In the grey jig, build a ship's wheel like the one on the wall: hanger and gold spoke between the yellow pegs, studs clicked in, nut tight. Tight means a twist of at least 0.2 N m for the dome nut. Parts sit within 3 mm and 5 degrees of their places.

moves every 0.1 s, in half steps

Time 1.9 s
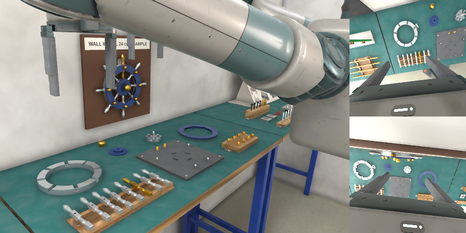C516 R476526509500600500569500573128e560473517 L451536406500600500569500573128e473484325

R504498500 L504498500
B495498500
B484492500
B470486499
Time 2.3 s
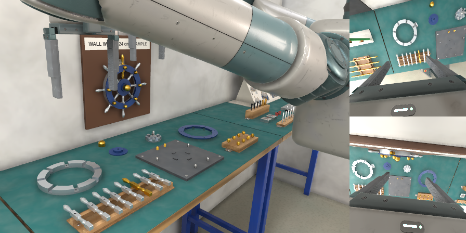C516 R479527508501600500569499573128e563473516 L454537405501600500569500573128e476484324

B463482499
B466484499
B478489500
hold
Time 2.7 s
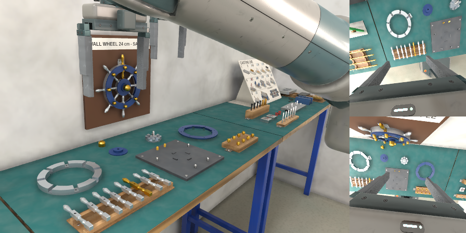C516 R496524504499600500569500573128e578473512 L470535400499600500569501573128e490484320

L484510505
hold
hold
hold
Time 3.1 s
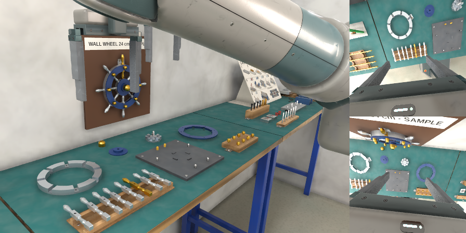C516 R492526505501600500569499573128e577473512 L467537401500600500569500573128e490484320

hold
hold
hold
hold
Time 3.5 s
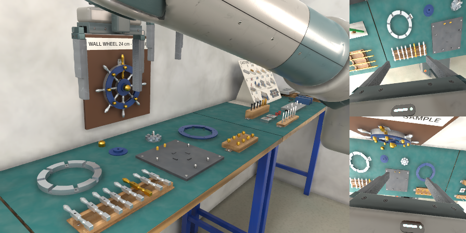C516 R493526504500600500569500573128e577473512 L467536401500600500569500573128e490484320

hold
hold
hold
hold
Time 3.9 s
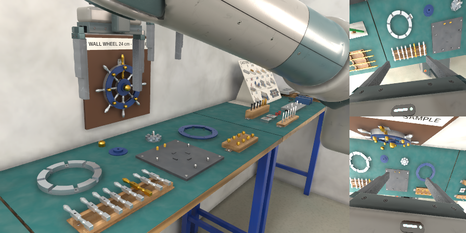C516 R493526504500600500569500573128e577473512 L468536401500600500569500573128e490484320

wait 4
L506496500
hold
hold
hold
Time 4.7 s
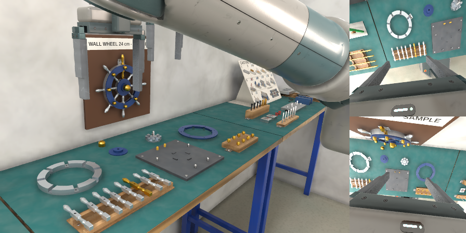C516 R493526504500600500569500573128e577473512 L468536401500600500569500573128e490484320

R514502505500502500460 L498504504500500500466
R525508513500504500460 L490516508
R551516530500508500463 L473536519500498500500
R574524543500512500500 L459554528500496500500
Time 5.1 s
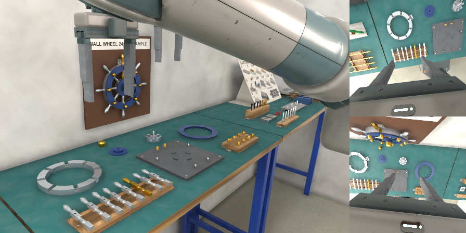C516 R497528507500600500571499571087e580473516 L465540402500600500568500573094e489485321

R595532558500516500500 L444574537e472518541
R609536565498520500500 L434586543500494502500e466524552
R617538569498520500500 L430594547
R619538570498522500500 L426596547500494502500e461534564
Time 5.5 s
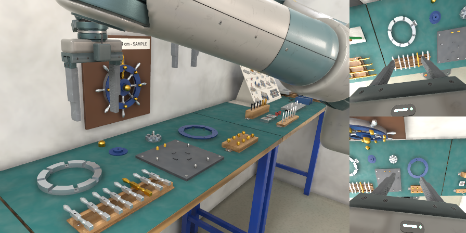C516 R514534517500600500578500563087e596472533 L454554409501600499566500575094e485487329

R621540572500522500500 L426598547502494502500
R621540572500522500500e609508577 L426600547502494502500
R619544570500520500500 L428604545
R617548569498520498500 L432606543502496502500
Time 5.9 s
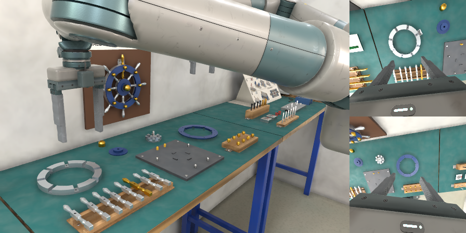C516 R531540527499600501584500554087e615473547 L444568416501600500564500577094e479492339

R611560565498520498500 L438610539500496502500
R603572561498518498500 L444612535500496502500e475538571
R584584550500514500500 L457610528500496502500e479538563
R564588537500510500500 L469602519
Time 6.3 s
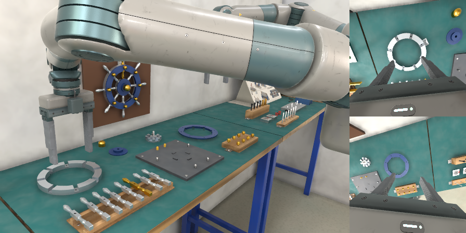C516 R548552538499600500589500545087e631479556 L434588423501600499562500578094e475498350

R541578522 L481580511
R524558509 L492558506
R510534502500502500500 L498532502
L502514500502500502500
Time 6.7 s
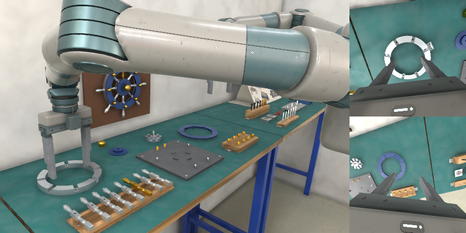C516 R552562540500600500590500543087e635485559 L432598424501600499562500578094e474503354

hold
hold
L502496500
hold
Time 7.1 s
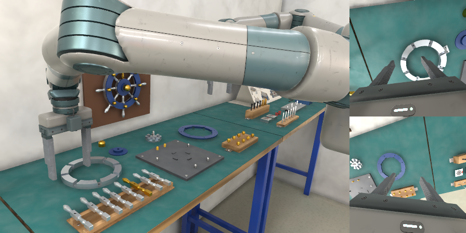C516 R552562540500600500590500543087e635485559 L432598424500600500562500578094e474504354

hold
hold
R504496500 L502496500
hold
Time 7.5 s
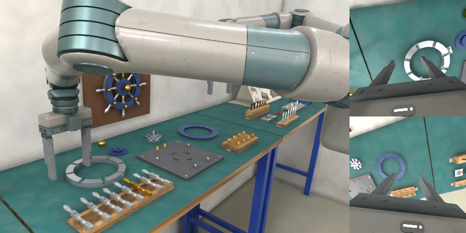C516 R552562540500600500590500543087e635485559 L432598424500600500562500578094e474504354

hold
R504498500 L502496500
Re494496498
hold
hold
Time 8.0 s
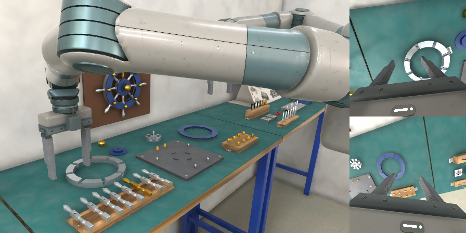C516 R552562540500600500590500543087e635484559 L432598424500600500562500578094e474503354

hold
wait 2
L506490502
L514482507
L535480520
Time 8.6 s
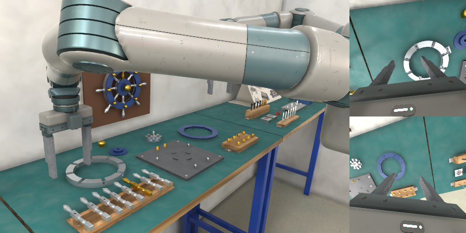C516 R552562540500600500590500543087e635484559 L432597424500600500562500578094e474503354

L558484535
L576494546e499486518
L580502550
L564510539
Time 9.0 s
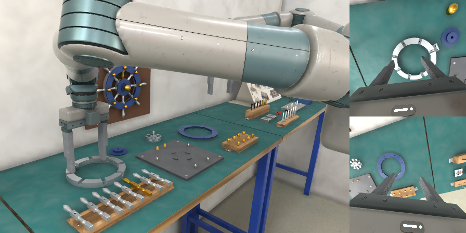C516 R552562540500600500590500543087e635484559 L442596430500600500562500578094e474501355

L543516526500500500500
hold
hold
L504500500
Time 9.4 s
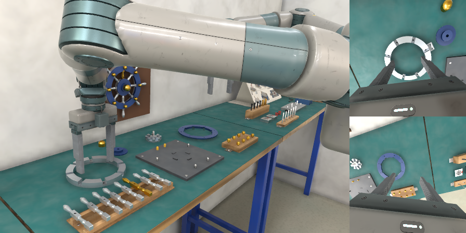C516 R552562540500600500590500543087e635484559 L447598433500600500562500578094e473501357

hold
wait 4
L502508498
L504516498
L504524498
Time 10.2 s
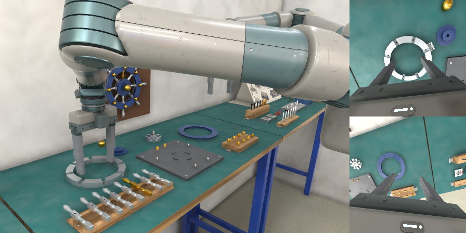C516 R552562540500600500590500543087e635484559 L447599433500600500562500578094e473502357

L504524500
L502518500
L502508500500500500534
hold
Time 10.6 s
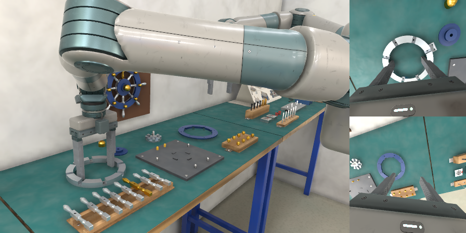C516 R552562540500600500590500543087e635484559 L447603433500600500562500578106e473504358

L502498500
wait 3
L500498500
hold
hold
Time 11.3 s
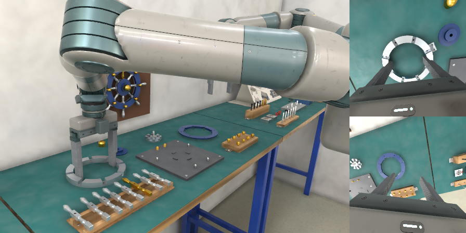C516 R552562540500600500590500543087e635484559 L447603433500600500562500578107e473504358

L500486500
L502472500500498500500
L510448504500494502500
L524428511500488502500e504466502
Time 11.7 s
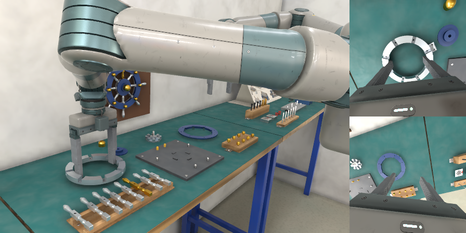C516 R552562540500600500590500543087e635484559 L448600433500600500561500579107e473503357

L547424520500478502500e506458502
L569434529500468500500e503462516
L584454538500460500500e503466522
L592470542500454500500
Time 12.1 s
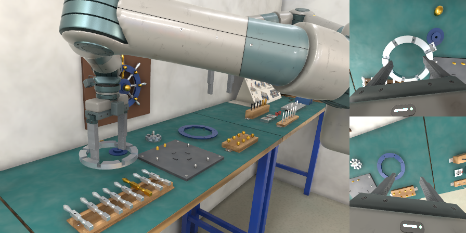C516 R552562540500600500590500543087e635484559 L458591438500600500545501589107e474497358

L598484545500452500500
L600488545500450500500
L602492545502452500500
L600492545502452500500e499482554
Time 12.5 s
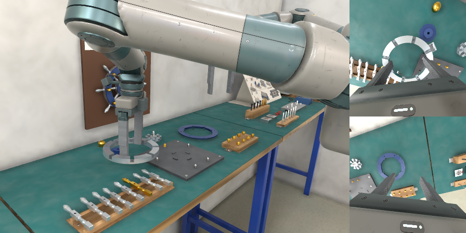C516 R552562540500600500590500543087e635484559 L474590445499600500519500598107e474494364

L600492545502452500500e501480562
L600492545500450498500e501482564
L602492545500450498500e503482568
L602494543500450498500e505484572
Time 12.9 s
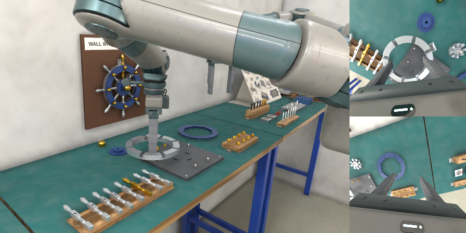C516 R552562540500600500590500543087e635484559 L489590452500600500491500600107e474491373

L600496543500450500500e506486576
L598500543500452500500e510486583
L594510540500454500500
L584522536500458500500
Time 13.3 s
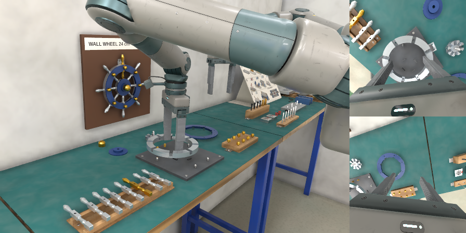C516 R552562540500600500590500543087e635484559 L505591459499600499464500593107e476488386

L561530525500470500500
L537530514
L518520505
L508508500502498500500
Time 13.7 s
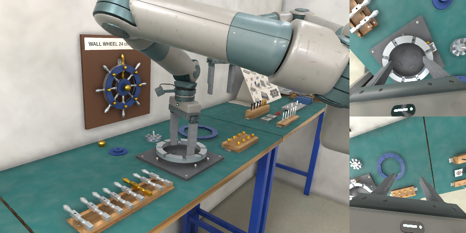C516 R552562540500600500590500543087e635484559 L511597462499600499455500589107e477490394

hold
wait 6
L502492498500500500500
hold
hold
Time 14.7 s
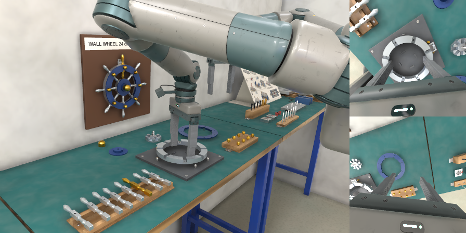C516 R552562540500600500590500543087e635484559 L511597462500600500454500589107e476491394

hold
L502490498
L502494498
L502500498
L502506498
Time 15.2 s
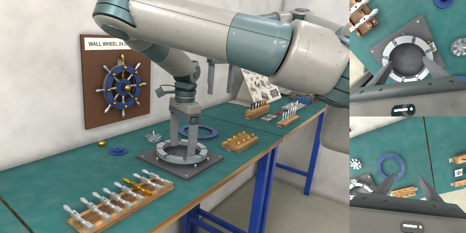C516 R552562540500600500590500543087e635484559 L511597462500600500454500589107e476491394

L500510498
L500510498
L502512498
L502508498500500498500
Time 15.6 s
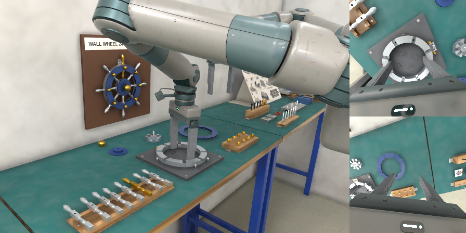C516 R552562540500600500590500543087e635484559 L511600462500600500455500589107e476493395

hold
hold
hold
hold
hold
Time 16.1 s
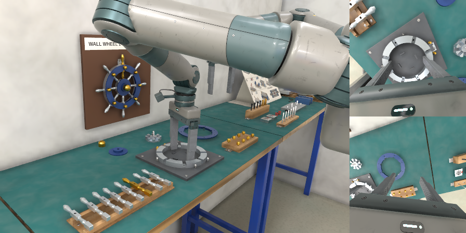C516 R552562540500600500590500543087e635484559 L511601462500600500455500589107e476494395

hold
L502496498500500500490
L502492498
L502482498
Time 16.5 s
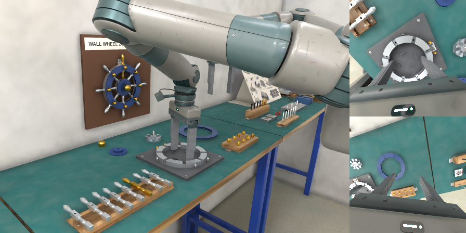C516 R553562540500600500590500543087e635484559 L511600462500600500455500589097e476493395

L500472500
L496454508500506500500
L487442519500512500500e508468500
L472442543500524500500e509472514
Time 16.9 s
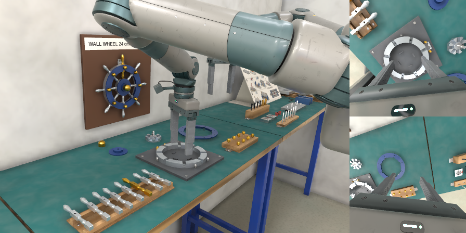C516 R552562540500600500590500543087e635484559 L510593464500600500458500591097e476490394

L459452564500534500477e511484533
L446468584500542500500e510502547
L440482591500548500500e511514559
L438492595500550500500
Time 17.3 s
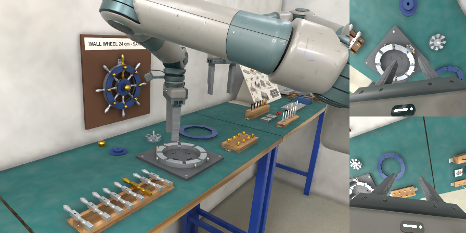C516 R552562540500600500590500543087e635484559 L501588477501600500480500598074e478488400

L437496597500550502500
L438498595502550502500
L438502595502550502500
L440508589502548502500e522538577
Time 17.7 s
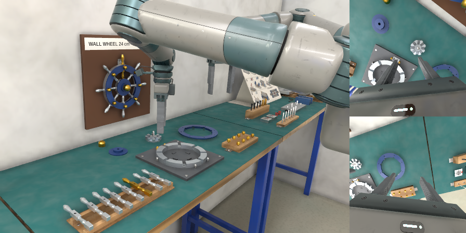C516 R553562540500600500590500543087e635484559 L491588493501600500508500600074e481494410

L444516582502544502500
L459524560502534502500
L474528537
L487520517502510502500
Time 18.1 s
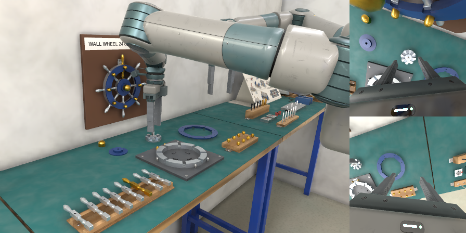C516 R553562540500600500590500543087e635484559 L485592502500600500526500597074e484499420

hold
L500502502
hold
L502500498500500500500
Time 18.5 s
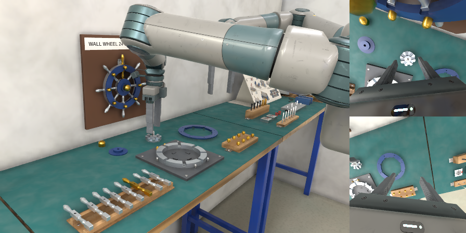C516 R553562540500600500590500543087e635484559 L484593503500600500527500596074e484501421

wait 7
L500498498
hold
hold
hold
hold
hold
L500506498
L500516498
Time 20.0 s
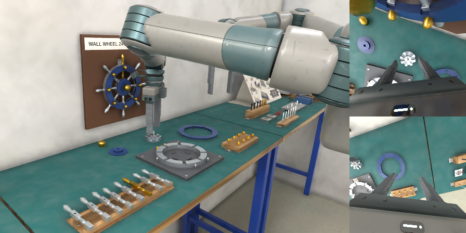C516 R553562540500600500590500543087e635484559 L484594503500600500527500596074e484501421

L502534498
L502546498
L502546498
L502534498
